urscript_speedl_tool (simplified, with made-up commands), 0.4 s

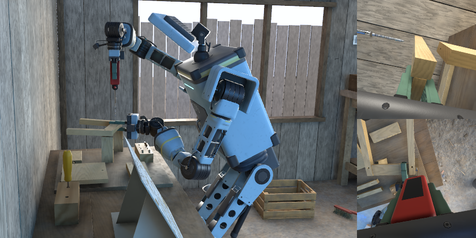R -288 230 2003, 0 100 1, -11 -1 99, 42. L -295 452 1955, -100 0 8, 0 100 0, 15. Base. Camera 1405, 0 21 98, 100 -2 0

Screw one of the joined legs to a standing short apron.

right: speedl(in_tool([0.000, 0.000, 0.000, 0.00, 0.00, 0.00]), a=5)
right: rq_move(185)
left: speedl(in_tool([0.039, 0.043, 0.001, -0.02, 0.04, 0.00]), a=5)
left: rq_move(254)
set_base([0.000, 0.000, 0.000])
